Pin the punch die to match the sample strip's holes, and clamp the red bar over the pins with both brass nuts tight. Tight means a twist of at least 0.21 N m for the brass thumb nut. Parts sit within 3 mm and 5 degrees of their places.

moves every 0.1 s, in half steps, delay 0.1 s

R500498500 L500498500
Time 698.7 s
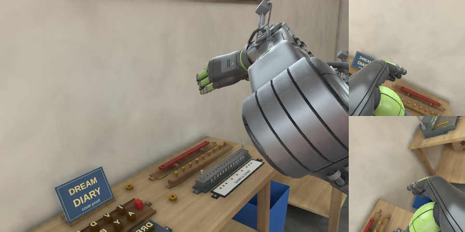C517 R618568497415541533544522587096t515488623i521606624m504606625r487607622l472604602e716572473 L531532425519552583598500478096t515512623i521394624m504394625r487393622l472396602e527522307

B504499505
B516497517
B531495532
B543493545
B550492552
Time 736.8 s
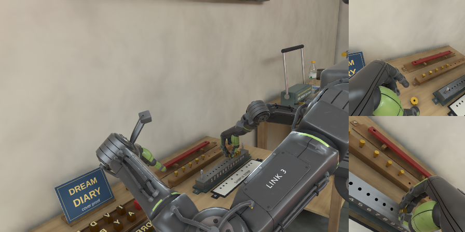C517 R546619492496600503426495567003t515538624i524556625m506557625r490543556l478542551e634592505 L480590423561570538553500415024t515481624i515425625m506457575r490460566l479461560e509575326

R502510501t500503499i500499499m500499499
Rt500499500i500501500m500501500
Rt500497500i500503500m500503500
Rt500495500i500505500m500505500
Rt500492500i500508500m500507500r500498504l501498502
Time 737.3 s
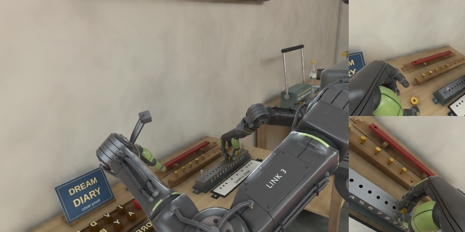C517 R546621492496600503426495567008t515536624i524559625m506559625r490543556l478542551e635593505 L480590423561570538553500415024t515481624i515425625m506457575r490460566l479461560e509575326

Rt500494500i500505500m500505500r500499504l500499503
Rm500502500r500498507l500499504
R502494500l500499503
R500478500r500500504l501497504
R491460504r500500502l501498503
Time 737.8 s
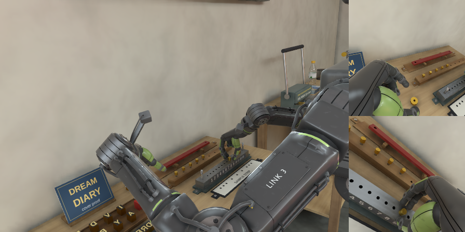C517 R545620492496600503426495567020t515529624i524564625m506564625r490540563l478540555e635593505 L480590423561570538553500415024t515481624i515425625m506457575r490460566l479461560e509575326

R461466518r500500502l500499504
R430480532r500500502l500500502e442478498
R411492539r500500502e433476494
R409500539
R429516530
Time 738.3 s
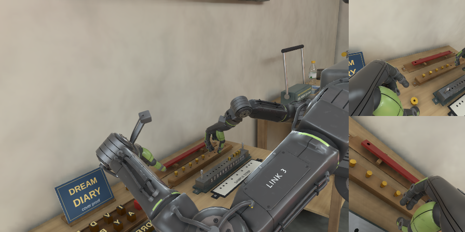C517 R529614499496600503426495567020t515529624i524564625m506564625r490541566l479538559e623588505 L480590423561570538553500415024t515481624i515425625m506457575r490460566l479461560e510575326

R452526522
R478532512
R497528503
R504516499
hold
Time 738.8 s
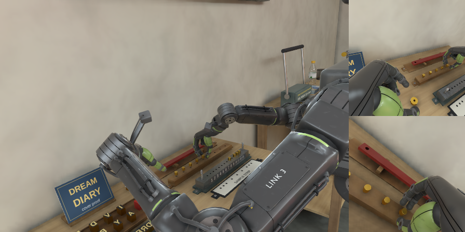C517 R520621503495600503426495567020t515529624i524564625m506564625r490541566l479538559e615588501 L480590423561570538553500415024t515481624i515425625m506457575r490460566l479461560e510575326

hold
Rt500505500i500496500m500495500
hold
Ri500496500m500495500
Rt500504500i500496500m500495500
Rt500504500i500496500m500495500
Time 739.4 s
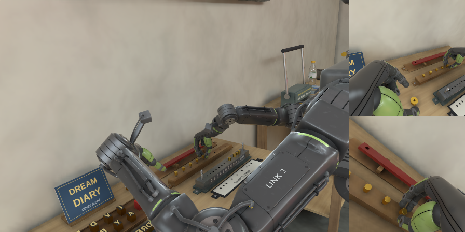C517 R520621503495600503426494567011t515534624i524560625m506559625r490541566l479538559e615588501 L480590423561570538553500415024t515481624i515425625m506457575r490460566l479461560e510575326

Rt500504500i500496500m500495500
Rt500501500i500495500m500499500
Ri499500500m500499500
Rt500506498i499498499m500497498r500500499l500501500
Rt501511496i499497498m500495497r500500497l501501498
